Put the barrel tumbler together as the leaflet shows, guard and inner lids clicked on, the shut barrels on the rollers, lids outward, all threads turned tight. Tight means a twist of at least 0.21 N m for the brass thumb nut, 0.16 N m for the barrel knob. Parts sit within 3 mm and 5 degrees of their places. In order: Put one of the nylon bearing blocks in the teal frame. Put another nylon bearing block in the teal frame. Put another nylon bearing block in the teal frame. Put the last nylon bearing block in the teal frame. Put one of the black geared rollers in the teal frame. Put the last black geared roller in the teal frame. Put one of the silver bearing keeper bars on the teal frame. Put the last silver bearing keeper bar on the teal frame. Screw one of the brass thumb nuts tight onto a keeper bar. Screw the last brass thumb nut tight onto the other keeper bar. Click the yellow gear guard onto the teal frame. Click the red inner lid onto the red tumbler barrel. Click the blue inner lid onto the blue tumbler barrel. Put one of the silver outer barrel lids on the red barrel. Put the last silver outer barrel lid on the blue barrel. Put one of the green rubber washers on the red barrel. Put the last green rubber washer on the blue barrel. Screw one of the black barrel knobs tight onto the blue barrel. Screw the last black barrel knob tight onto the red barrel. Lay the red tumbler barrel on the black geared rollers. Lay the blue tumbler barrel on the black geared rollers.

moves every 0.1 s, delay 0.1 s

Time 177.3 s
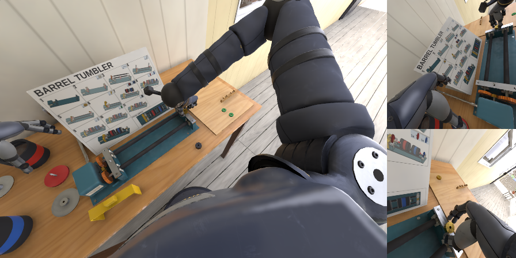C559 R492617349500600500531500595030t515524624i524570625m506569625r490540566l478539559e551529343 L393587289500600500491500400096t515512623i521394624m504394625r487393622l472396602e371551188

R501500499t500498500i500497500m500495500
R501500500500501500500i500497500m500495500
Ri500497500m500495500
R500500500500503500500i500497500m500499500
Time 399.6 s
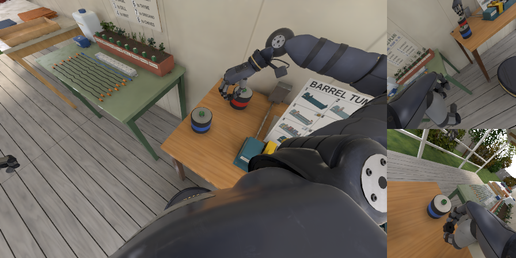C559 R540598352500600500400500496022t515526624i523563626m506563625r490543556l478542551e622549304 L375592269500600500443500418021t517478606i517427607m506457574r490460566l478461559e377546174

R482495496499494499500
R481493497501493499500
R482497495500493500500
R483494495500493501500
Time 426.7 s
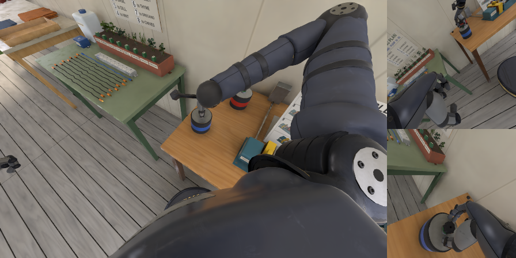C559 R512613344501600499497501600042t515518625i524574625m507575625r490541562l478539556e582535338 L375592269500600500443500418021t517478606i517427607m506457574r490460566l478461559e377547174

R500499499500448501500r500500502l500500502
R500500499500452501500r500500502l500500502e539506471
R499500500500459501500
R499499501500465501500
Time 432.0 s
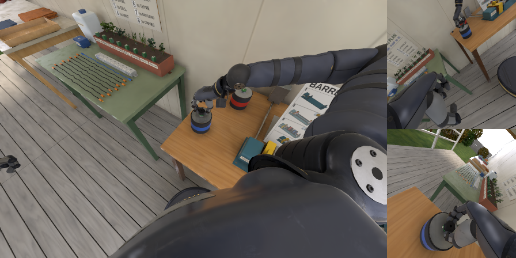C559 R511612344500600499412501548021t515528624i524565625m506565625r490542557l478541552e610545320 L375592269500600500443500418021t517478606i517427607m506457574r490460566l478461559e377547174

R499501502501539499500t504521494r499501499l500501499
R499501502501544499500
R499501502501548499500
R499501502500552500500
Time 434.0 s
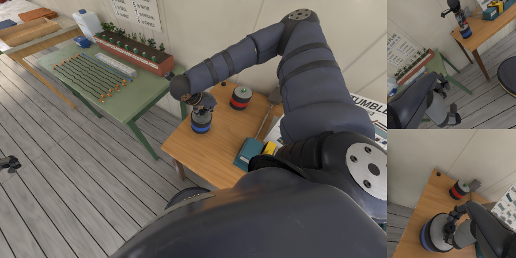C559 R512613344500600499575500566030t514523625i524568625m506568626r490543556l478542551e565539344 L375593269500600500443500418021t517478606i517427607m506457574r490460566l478461559e377546174

R501499499500445500500t501493499r500499503l500499503e541491488
R501499499501444501500t500497500r500498506l501499504
R500499500500443501500r500499504e559500476
R500500500500444500500t500502500i499501500r500500504l501498504
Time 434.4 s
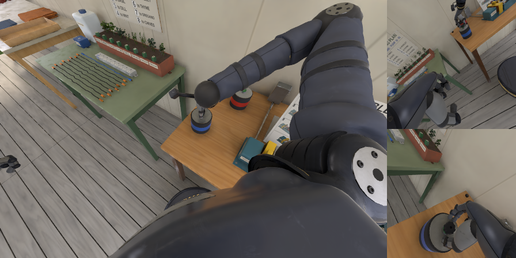C559 R512613344500600499503501600042t515517624i524574625m506575626r490541561l478540555e581535339 L375592269500600500443500418021t517478606i517427607m506457574r490460566l478461559e377547174

R499500499501448501500r500500502
R500500499500451501500r500500502l501499503e543506470
R500499500500457501500r500500502 Le500503500
R500499501500464501500
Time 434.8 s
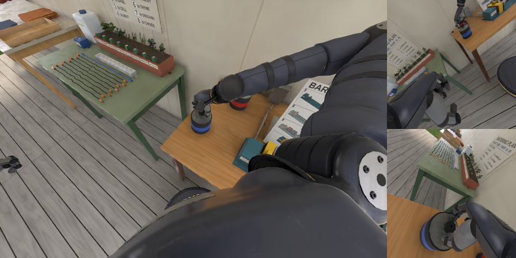C559 R511614344501600500433501574041t516519624i523575625m506575626r490541564l479539559e602538326 L375593269500600500443500418021t517478606i517427607m506457574r490460566l478461559e377547174

R500499501500468501500r500499501e508494491
R499499501500470501500
R500500501500471501500e501501499
R500500501500471500500e502513500
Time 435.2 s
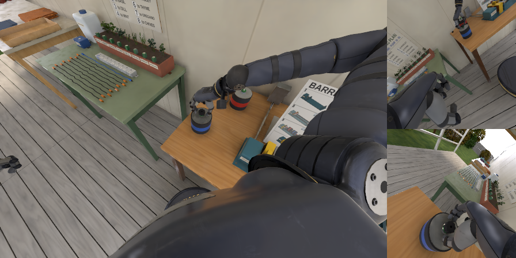C559 R511614344501600500406501534041t516519624i523575625m506575626r490540566l479539559e607535322 L375593269500600500443500418021t517478606i517427607m506457574r490460566l478461559e377547174

R501500501500471500500e500516503
R500500500500470500500e497518506
R500500499500465500500e493520510
R500500499500460500500e486520515
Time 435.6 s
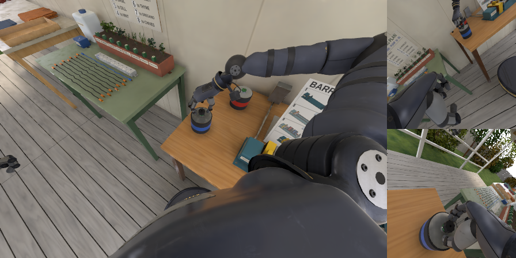C559 R511613344501600500401501490041t516519624i523575625m506575626r490540566l479539559e607540323 L375592269500600500443500418021t517478606i517427607m506457574r490460566l478461559e377547174

R500500500499454501500 Le500499500
R500501500499448500500e466504525
R499499500500445500500
R499498500501443500500
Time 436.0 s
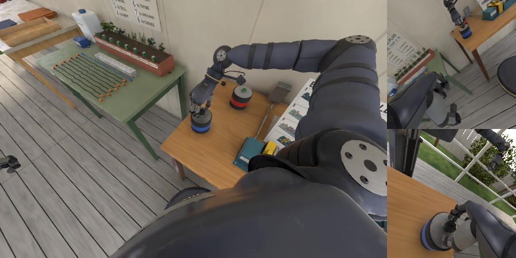C559 R511613344500600500432500426041t516519624i523575625m506575626r490540566l479539559e597547332 L375592269500600500443500418021t517478606i517427607m506457574r490460566l478461559e377547174

R500500499500443500500e454497522
R501501500500443499500
R501500501501456499500e465492512
R501500501501479499500
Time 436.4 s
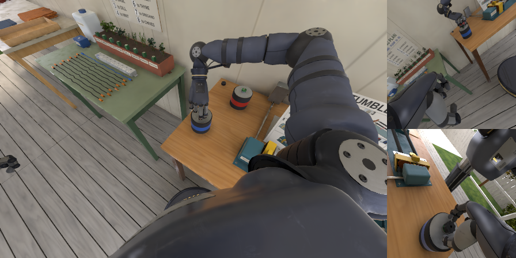C559 R511613343499600499509499400041t516519624i523575625m506575626r490540566l479539559e578547341 L375592269500600500443500418021t517478606i517427607m506457574r490460566l478461559e377547174

R501499501
hold
hold
hold
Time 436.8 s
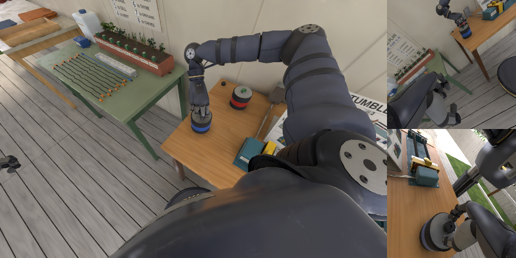C559 R511613344500600500519500402041t516519624i523575625m506575626r490540566l479539559e573545342 L375592269500600500443500418021t517478606i517427607m506457574r490460566l478461559e377547174

R500499500t499504500i500497500m500495499
R500498500t499505500i500496500
R501497500m500495500
Rt500504500i500496500m500496500
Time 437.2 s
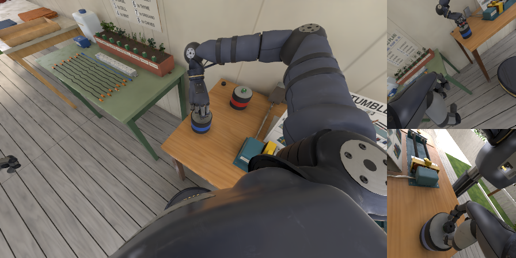C559 R512612344500600500519500402033t515523624i523572625m506570625r490540566l479539559e574545342 L375593269500600500443500418021t517478606i517427607m506457574r490460566l478461559e377547174

R500499500t500504500i500496500m500496500
R500500500500501500500t500504500m500495500
Rt500504500i500496500m500495500
R500501500t500499500i500496500m500501500
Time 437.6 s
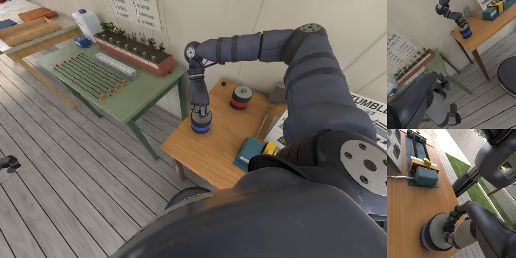C559 R512612344500600500518500402026t515526624i523568625m506567626r490540566l479539559e574545342 L375593269500600500443500418021t517478606i517427607m506457574r490460566l478461559e377547174

R500502500
R500503500500504500500t500502499i500501500m500498499
R500503500500524500500t501510498i500498499m500494498r500500499l500500499e516501495
R499502500500545500500t501513497i500496499m500492498r500500497l500500497
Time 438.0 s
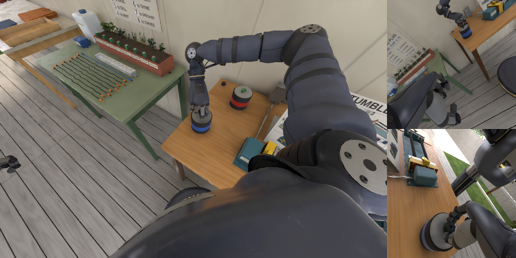C559 R512613344500600500511500401025t515526624i524566625m506567625r490540566l479539559e574545342 L375593269500600500443500418021t517478606i517427607m506457574r490460566l478461559e377547174

R501500500500555500500t501511498m500495499l501500497
R501500500500557501500t501512498i499494499m500495499r500500497e547499477
R500500500500557501500t502514497i498493498m499493498r500500497l501501497
R499500500500555500500t503515496i498492498m499492497
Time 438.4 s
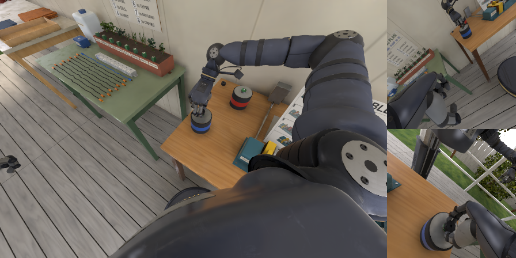C559 R511613344500600500435500424022t514528624i524566625m507566625r490540562l479539556e591546335 L375592269500600500443500418021t517478606i517427607m506457574r490460566l478461559e377547174

R499500500500550500500t503517495m499491497r500500497l500500498
R500500501500544501500t503520494i499491498r500501497l500500498
R499500501500540501500i499491497l500500498
R499500501500537500500i499490497r500501498l500501498e512495488
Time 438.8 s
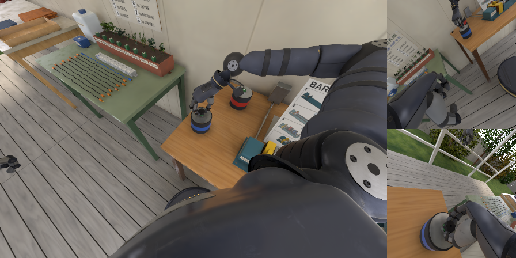C559 R511613344500600500401500486022t515528624i524566625m506564625r490540559l479540553e606546325 L375592269500600500443500418021t517478606i517427607m506457574r490460566l478461559e377547174

R499501501500534500500r500501498
R499501501500533500500e507508494
R500501501500535500500
R500501501500538499500r500501499l500501499
